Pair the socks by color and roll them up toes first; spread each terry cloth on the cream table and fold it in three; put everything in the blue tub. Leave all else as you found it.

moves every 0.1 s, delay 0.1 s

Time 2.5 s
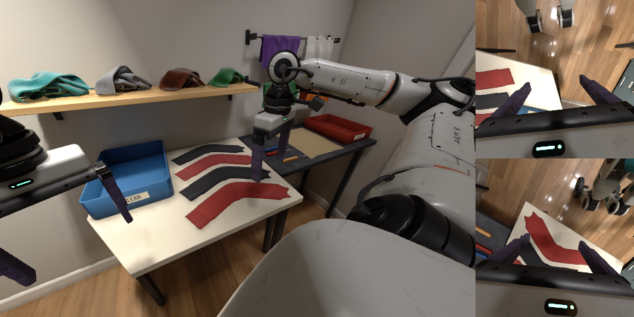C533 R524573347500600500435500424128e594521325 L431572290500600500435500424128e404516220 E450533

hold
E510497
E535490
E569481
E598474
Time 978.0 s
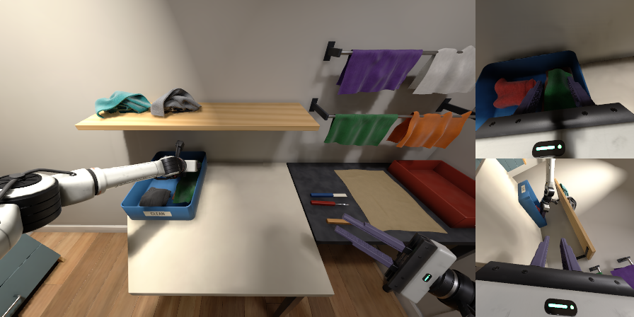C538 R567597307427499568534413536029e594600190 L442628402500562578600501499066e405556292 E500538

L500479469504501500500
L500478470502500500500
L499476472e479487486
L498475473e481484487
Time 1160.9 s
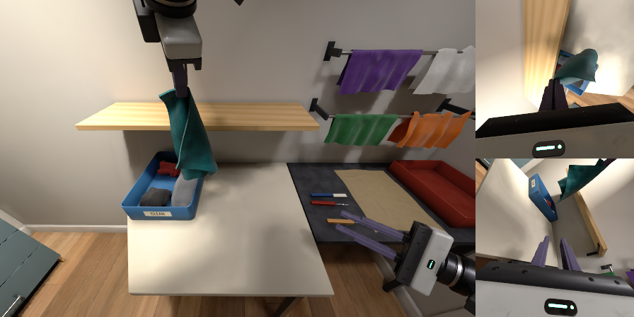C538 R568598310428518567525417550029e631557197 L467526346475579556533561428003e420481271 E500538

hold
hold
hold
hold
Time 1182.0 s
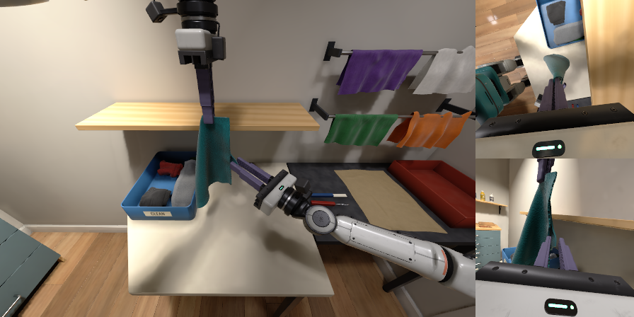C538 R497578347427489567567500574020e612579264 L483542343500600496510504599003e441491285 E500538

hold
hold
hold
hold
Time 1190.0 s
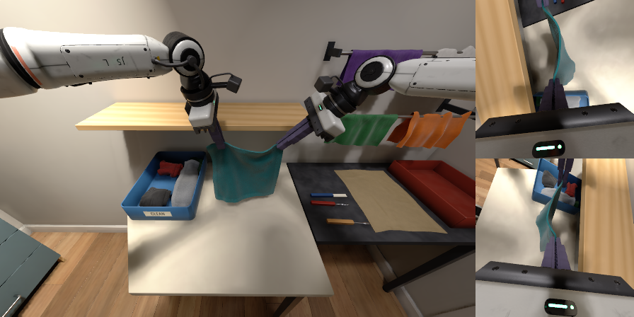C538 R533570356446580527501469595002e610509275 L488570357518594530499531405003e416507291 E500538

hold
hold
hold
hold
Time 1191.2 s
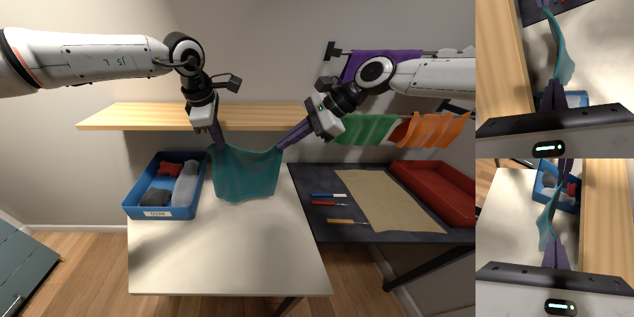C538 R533570356446580527501469595002e610509275 L488570357518594530499531405003e416507291 E500538

hold
hold
hold
hold
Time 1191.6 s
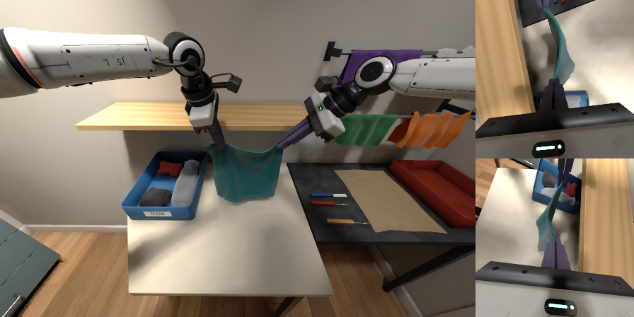C538 R533570356446580527501469595002e610509275 L488570357518594530499531405003e416507291 E500538

hold
hold
hold
hold
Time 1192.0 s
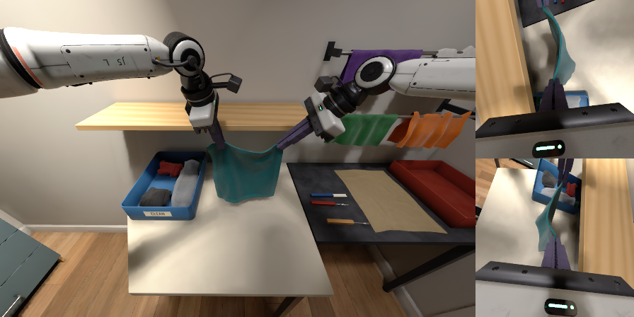C538 R533570356446580527501469595002e610509275 L488570357518594530499531405003e416507291 E500538

hold
hold
hold
hold
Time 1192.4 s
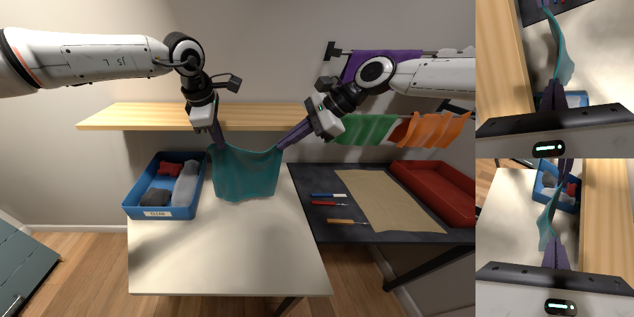C538 R533570356446580527501469595002e610509275 L488570357518594530499531405003e416507291 E500538

hold
hold
hold
hold
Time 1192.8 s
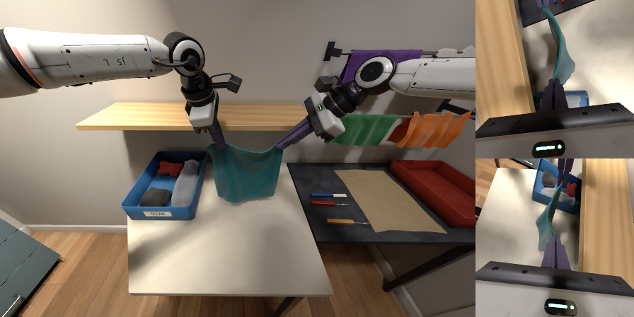C538 R533570356446580527501469595002e610509275 L488570357518594530499531405003e416507291 E500538

hold
hold
hold
hold
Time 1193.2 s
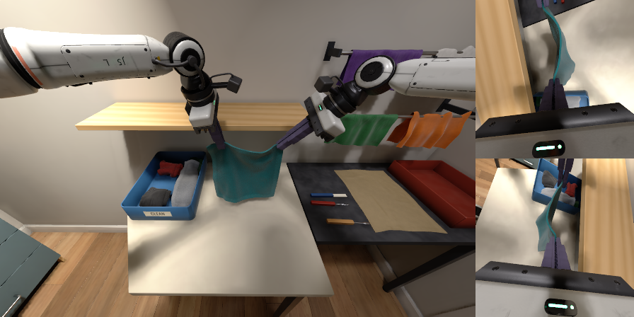C538 R533570356446580527501469595002e610509275 L488570357518594530499531405003e416507291 E500538

hold
hold
hold
R501502501 L499503501
R502506503500500499500 L499506503500500501500
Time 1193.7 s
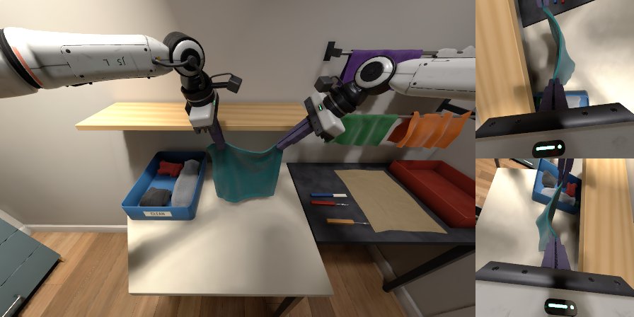C538 R533570356446580527501469595002e610509275 L488570357518594530499531405003e416507291 E500538

R503509505 L499509505
R503511506500500498500 L500512506500500502500
R504512507 L499513506500499502500
R504513507500500498500 L499512506501499502500
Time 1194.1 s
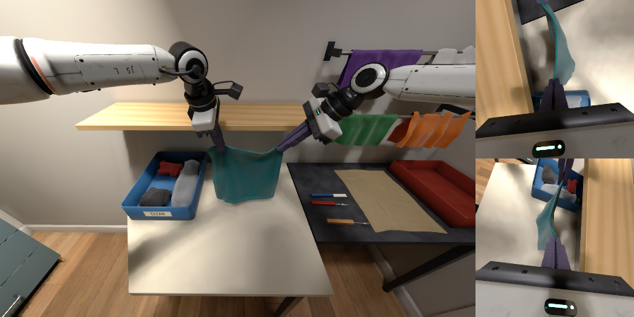C538 R534574359448581527501469595002e609511277 L487574359516594530499530405003e417509292 E500538

R503510505 L500509505
R502507503 L500506504500500501500
L500503502
hold
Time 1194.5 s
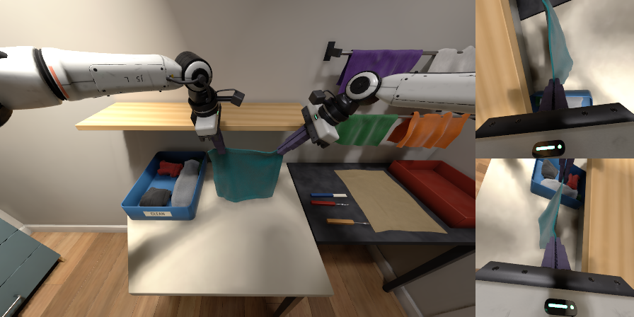C538 R535578360449582527501469595002e608513278 L487578361514594530500531405003e419511293 E500538

R500499500 L500500500
hold
hold
R500500500
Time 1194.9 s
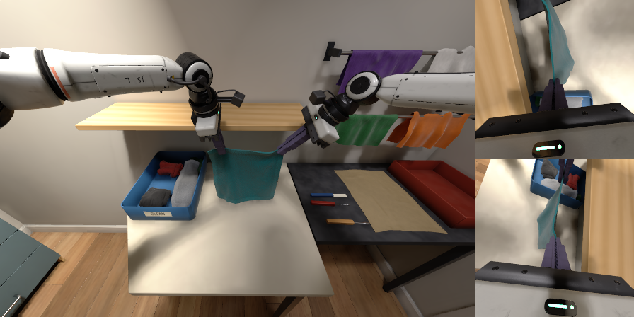C538 R536578361449582527501469595002e608513278 L487578361514594530500531405003e420511293 E500538

hold
hold
hold
hold
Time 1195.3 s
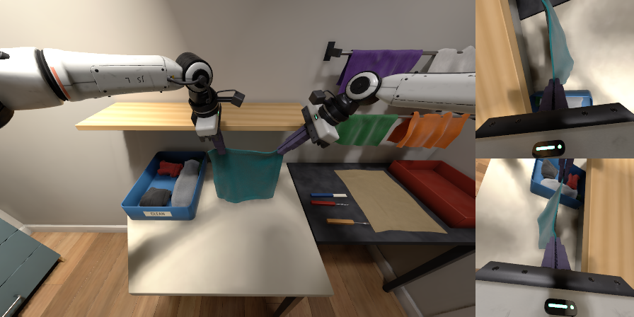C538 R536578361449582527501469595002e608513278 L487578361514594530500531405003e420511293 E500538

hold
hold
hold
hold
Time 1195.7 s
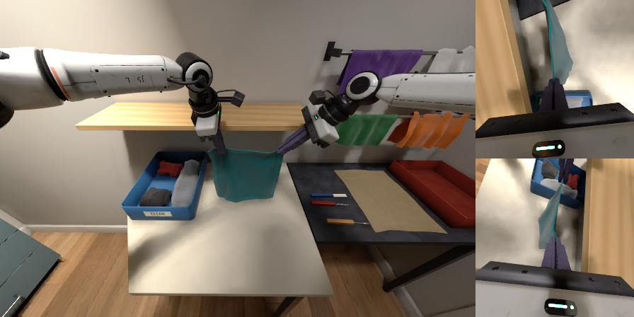C538 R536578361449582527501469595002e608513278 L487578361514594530500531405003e419511293 E500538

hold
hold
hold
hold
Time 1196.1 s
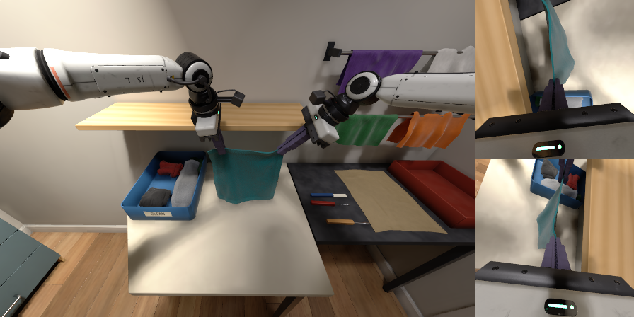C538 R536578361449582527501469595002e608513278 L487578361514594530500531405003e419511293 E500538

hold
hold
hold
hold
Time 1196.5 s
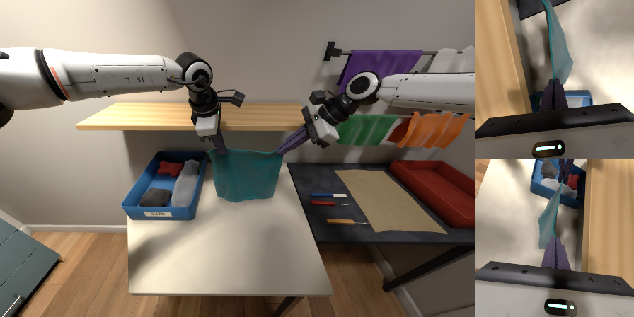C538 R536578361449582527501469595002e608513278 L487578361514594530500531405003e419511293 E500538

R500506497 L500505497
R500512493501500500500 L499512492501501500500
R500518488502500500500 L499519488502501500500
R500522484502500500500e514512492 L499522485502501500500
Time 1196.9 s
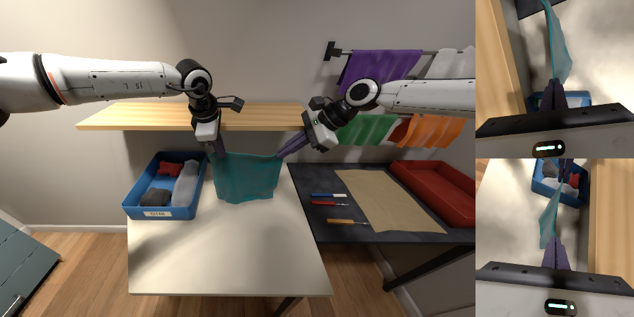C538 R535581359449581528501468595002e609513278 L487582359514594531499532405003e418511293 E500538

R500525483502500500500 L500524482502500500500
R501525482502500500500 L500524482502500500500
R500523481502500499500 L499524481e493501498
R500522481e511511492 L499523480501500500500
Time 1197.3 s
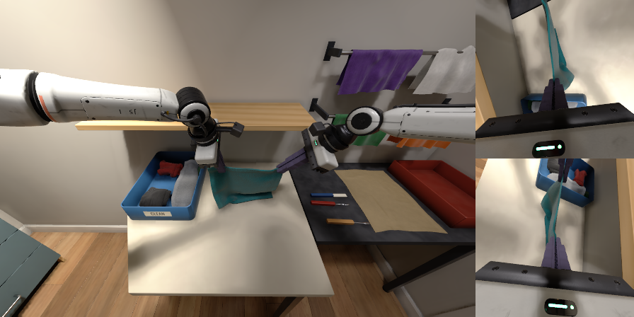C538 R535592351449580531501465594002e615518274 L487592351514593535499535406003e414513292 E500538

R500522480501500500500e512516492 L500522480502500500500
R500523479502500500500e512516491 L500522480
R500522479e511514491 L500522479501501500500
R500522479501499500500e511517491 L500522479502501500500
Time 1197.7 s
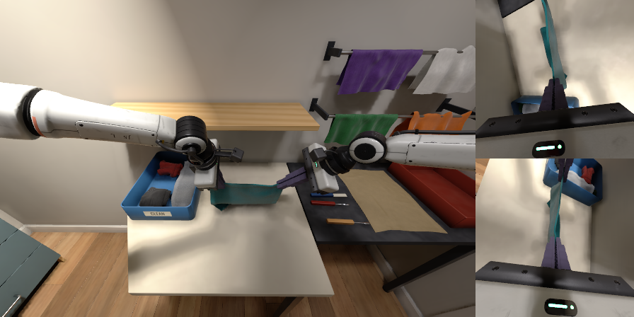C538 R535602342449580533501463593002e620523270 L487602342514592536499537407003e411514292 E500538

R500522479501499500500 L499522479
R500521479502500500500e507513492 L500521479501500500500
R500521479e507516492 L500521479501500500500
R500522479501500500500e508519491 L500521479502500500500
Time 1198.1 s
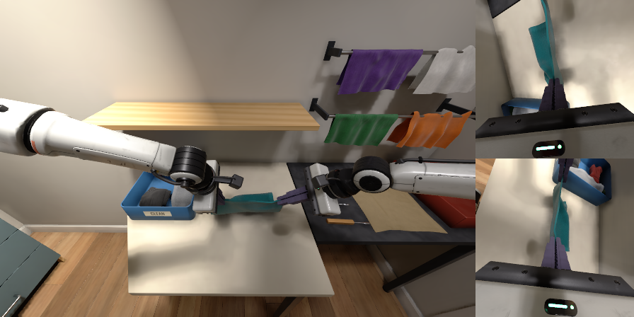C538 R535611332449579534501461592002e624529267 L487611333515591538499539408003e411516292 E500538

R500522479e507519491 L500522479
R500522478501500500500 L500522479501500500500
R500520479502500500500 L499521479501500500500
R500520478 L499520478501500500500
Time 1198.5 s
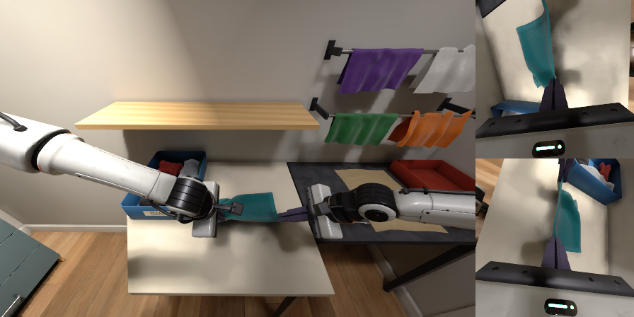C538 R535620323449578536502459591002e627536262 L487621324515590540499541409003e411521294 E500538

R500520477e506522487 L500519477e505514505
R500519477501499500500e506524484 L500519477501500501500e507514506
R500519476e505519485 L500519476e507518505
R500518475e504518485 L500518475e506519505
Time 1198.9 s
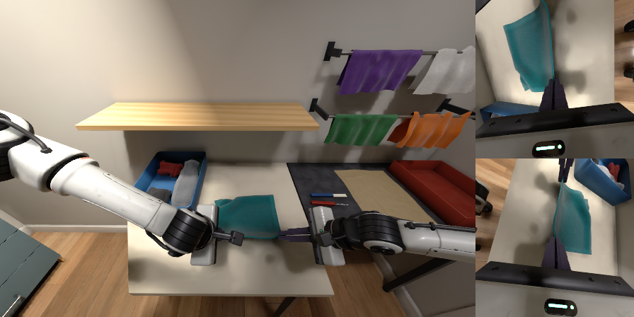C538 R535630313449578537501458591002e630546257 L486630313514590541499542409003e413529296 E500538

R500516474e504517483 L499516474e506517503
R500513474499500499500e504515483 L500513474e506515503
R500509478e503511486 L500509477499501500500e505512502
R500505483499500500500 L500505483e503508502
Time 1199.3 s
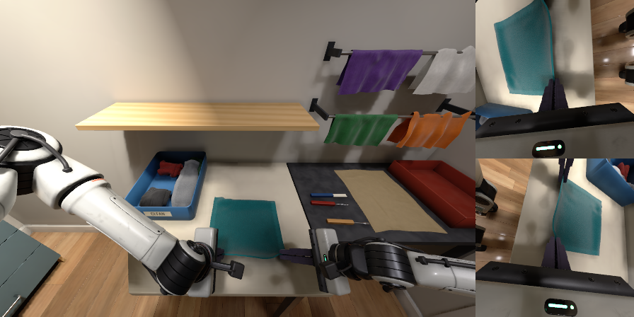C538 R535636302449578536501459591002e632553249 L486637302514590541499542409003e416537298 E500538

R500503491 L499503492499500500500e501504501
L500501497
L500500500
hold
hold
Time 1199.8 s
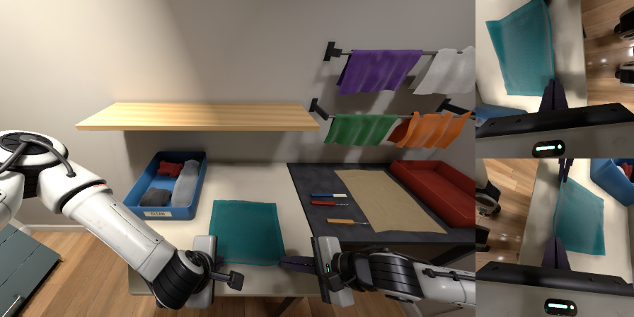C538 R535638298449578536501459591002e632554247 L486638299515590540499541409003e417539298 E500538

hold
R500500500500500500528 L500500500500500500528
hold
hold
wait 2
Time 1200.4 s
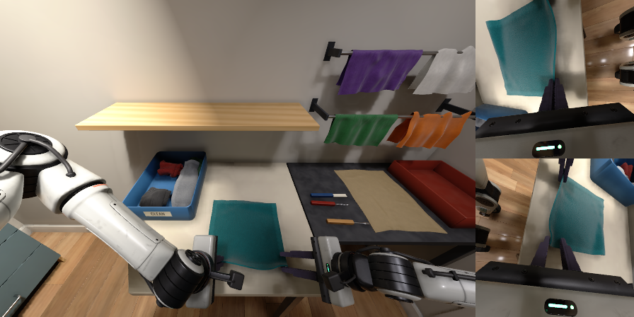C538 R535638298449578536501459591031e633554247 L486638299515591540499541409003e417539298 E500538

hold
hold
hold
hold
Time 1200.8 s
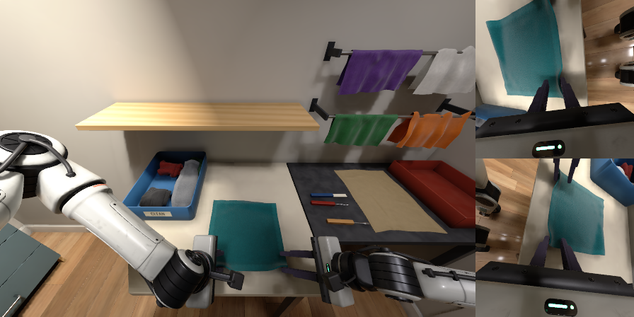C538 R535638298449578536501459591030e633554247 L486638299515590540499541409031e417539298 E500538

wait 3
R509497498 L499498494
R517493497 L498496489
R518489499498500498500 L497492489498500500500
R514485504496501497500 L495487494496500499500
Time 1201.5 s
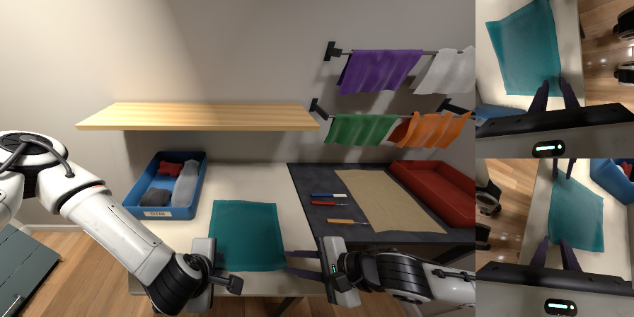C538 R539636298449578536501459591030e634551243 L486637296515590540499541409031e417539298 E500538

R508482515493501495500 L490480503493500499500
R504481525490501493500 L488476509490501499500e471464485
R501486529490502493500 L489481515490501498500e475467484
R501493528491502493500 L492489518491500498500
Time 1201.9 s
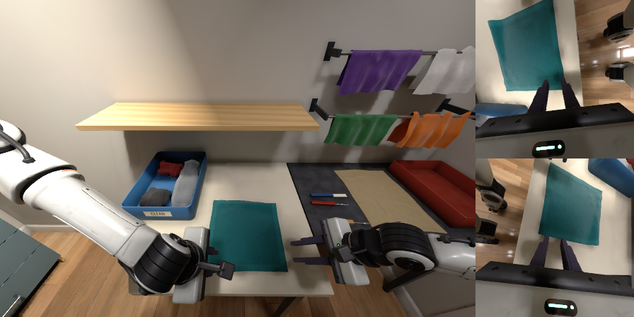C538 R543628304456585528500469595030e634548247 L482629297516594531499531405031e408529294 E500538

R500498527492501494500 L493495522492500498500
R498499526493501496500 L494499526493500498500
R497500525494501496500 L494501529494500499500
R496501525495502495500 L495501532495501499500
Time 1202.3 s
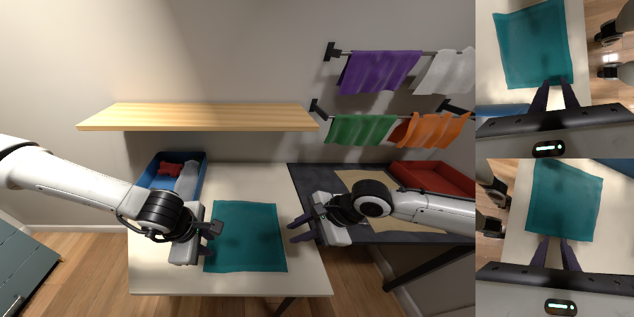C538 R543627316464592517499481598030e627548262 L479626306519596519499519402031e401523289 E500538

R495501525495502495500 L496501534495501499500
R495501525495501496500 L496501535494501499500
R494501524495501496500 L497501536494501499500
R494500524494501496500e476495526 L498501536494500499500
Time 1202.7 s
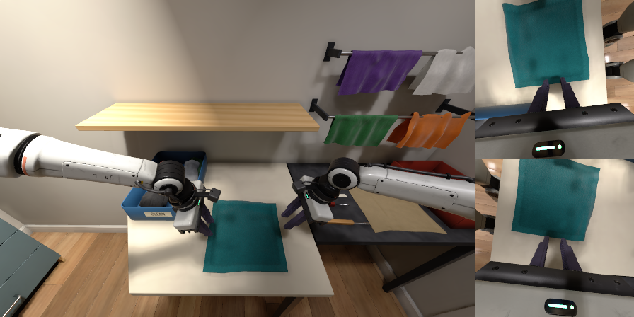C538 R541627327470595510500490600030e618549274 L477626321521597510499510401031e401525290 E500538

R494500524494501495500e474496525 L499501534494500499500e512512508
R495501523495501495500e474499522 L499502533495501499500e516512510
R495504522 L500505532
R495508523499501499500 L501509530500500500500
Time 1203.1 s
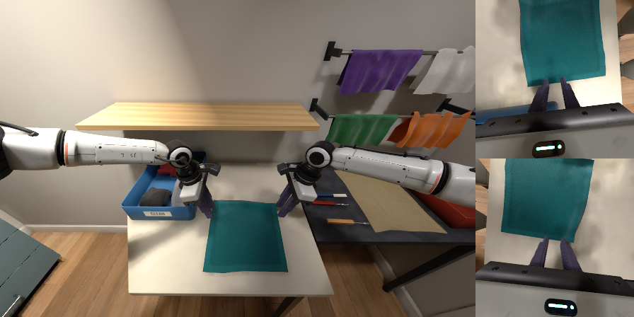C538 R538627337477597501501499600030e607547285 L476626337522597500498501400031e407531294 E500538

R495513523 L504514530
R495517522 L504519528
R496516518 L504518522
R497512513 L503513516
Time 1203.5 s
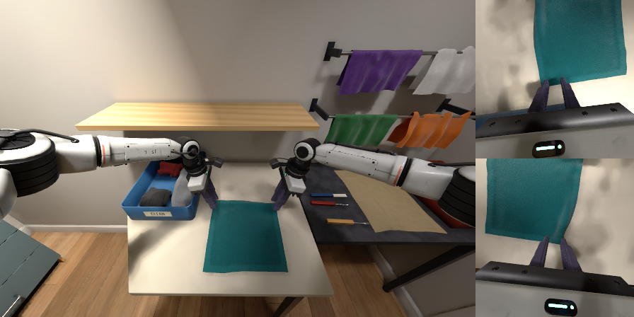C538 R536633347478597499502501600030e598551290 L478633349523597499498500400031e416539298 E500538

R498506506 L501506508
L500501503
R501500500501500500500
L500500500
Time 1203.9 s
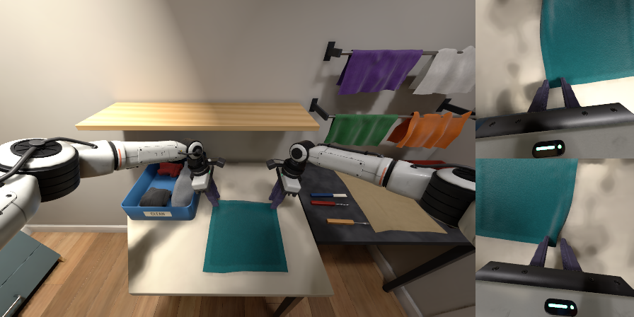C538 R535636350478597500502501600030e594553292 L478636354523597500498500400031e420543299 E500538

hold
R500504498
R501508496
R501510496
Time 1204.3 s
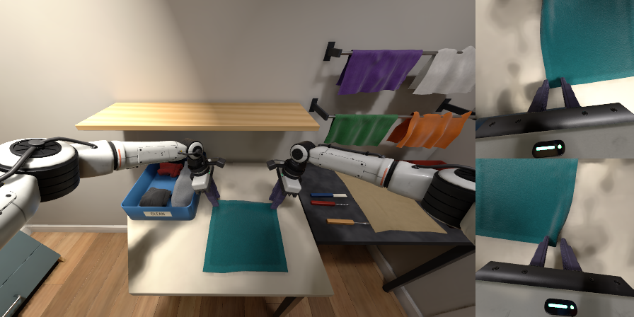C538 R535637350478597500502500600030e595553292 L478636354522597500498500400031e420543299 E500538

R501509496
R500505497
hold
R500500500
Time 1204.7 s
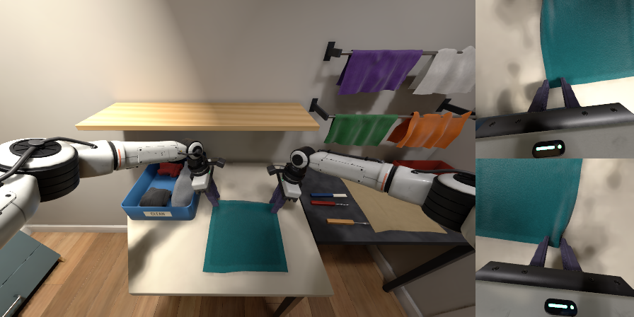C538 R536640348478597500502500600030e595555291 L478636354522597500498501400031e420543299 E500538

hold
R500500500500500500497
R500500499
hold
R500500500500500500497
hold
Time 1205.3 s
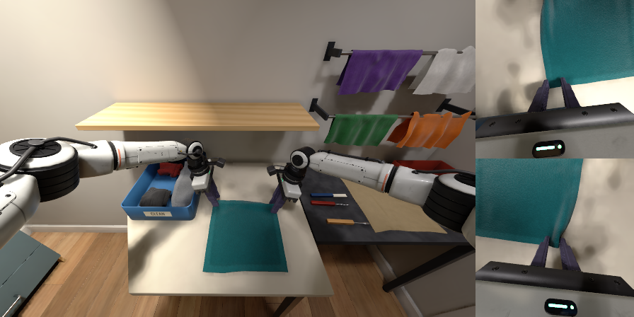C538 R536640348478597501502500600024e596555291 L478636354522597500498501400031e420543299 E500538

R500500500500500500497
hold
R500500500500500500497
hold
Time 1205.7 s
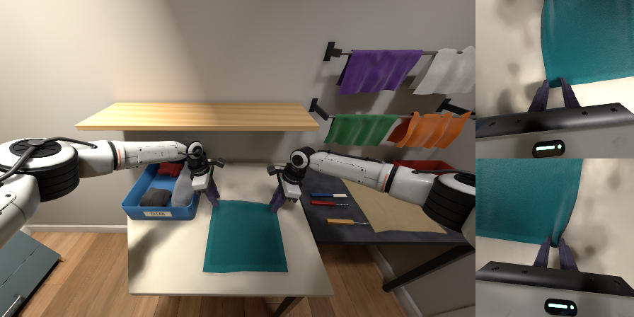C538 R536640348478597501502500600018e596555291 L478636354522597500498501400031e420543299 E500538

R500500500500500500497
hold
R500500500500500500497
hold
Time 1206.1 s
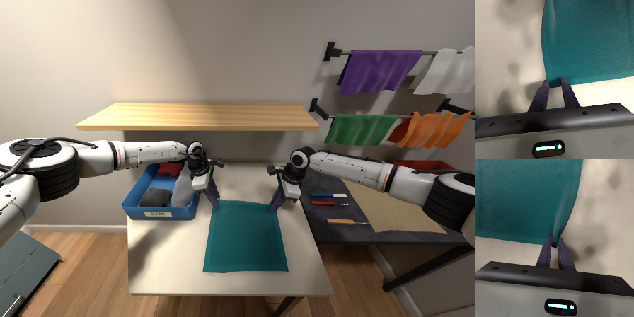C538 R536640348478597501502500600012e596555291 L478636354522597500498500400031e420543299 E500538

R500500500500500500497
hold
R500500500500500500497
hold
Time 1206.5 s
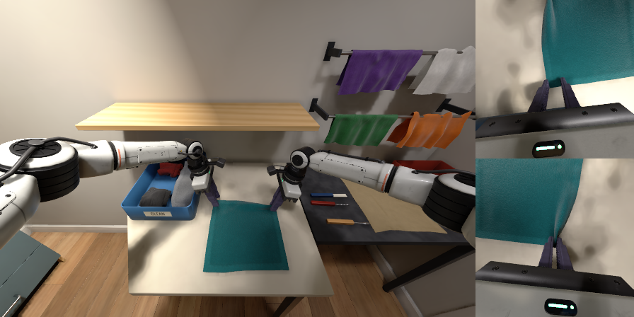C538 R536640348478597501502500600006e596555291 L478636354522597500498500400031e420543299 E500538

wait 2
R500500499
R500500498
hold
R500500498
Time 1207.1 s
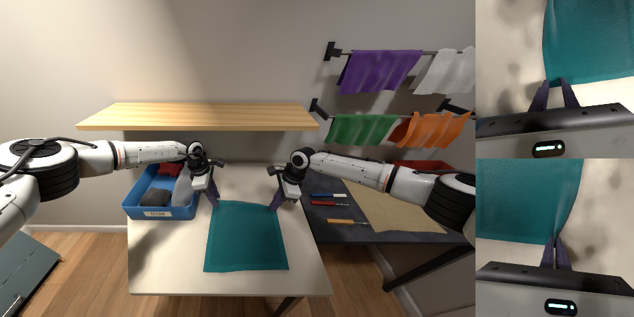C538 R536640348478597501502500600006e596555291 L478636354522597500498501400031e420543299 E500538

R500500498
R500500498
hold
R500501499
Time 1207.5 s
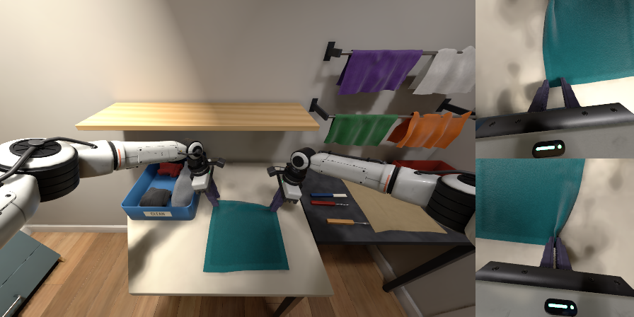C538 R536640347478597501502500600006e597555290 L478636354522597500498501400031e420543299 E500538

R500501499500499500500
hold
hold
R500498500
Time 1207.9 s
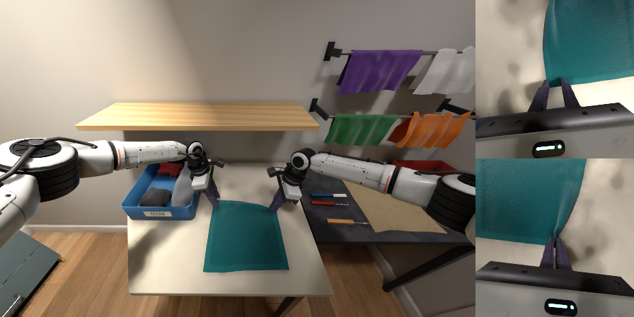C538 R536640347478597500501500600006e597555290 L478636354522597500498501400031e420543299 E500538

R500496501
R500493501500501500500
R500491501
R500491501
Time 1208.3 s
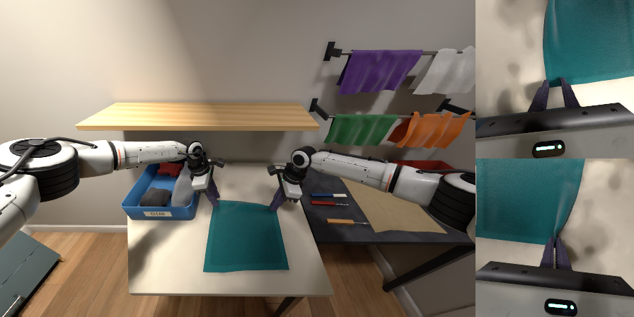C538 R536638347478597501502500600006e597554290 L478636354522597500498500400031e420543299 E500538

R499492500500500501500
R499493500e501494501
R500494501
hold
